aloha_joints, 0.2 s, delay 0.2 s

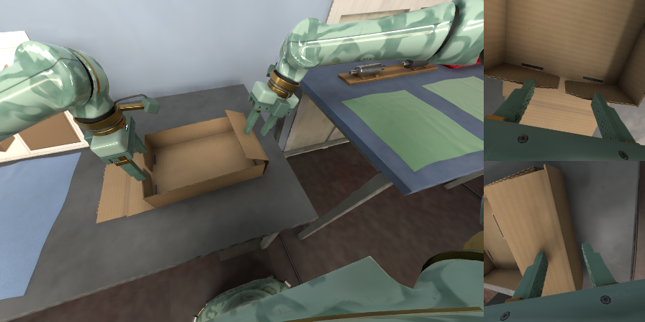R joints 131 48 -116 106 137 -70 64, 542 -160 80, -1 40 -92, 4 -91 -40, 47. L joints 103 37 -78 107 131 -124 25, 529 151 72, 0 0 -100, -100 -3 0, 77. Torso joints 140. Base. Head -17 54. Camera 232 -22 399, 56 -17 -81, -29 -96 0
[1.798, 0.645, -1.353, 1.874, 2.290, -2.169, 0.431, 0.70, 2.285, 0.830, -2.020, 1.851, 2.399, -1.214, 1.119, 0.43, 0.140, 0.000, 0.000, 0.000, -0.299, 0.949]

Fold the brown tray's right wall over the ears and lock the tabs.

[1.783, 0.644, -1.354, 1.870, 2.276, -2.164, 0.425, 0.72, 2.281, 0.795, -2.025, 1.848, 2.383, -1.204, 1.149, 0.30, 0.140, 0.000, 0.000, 0.000, -0.298, 0.949]
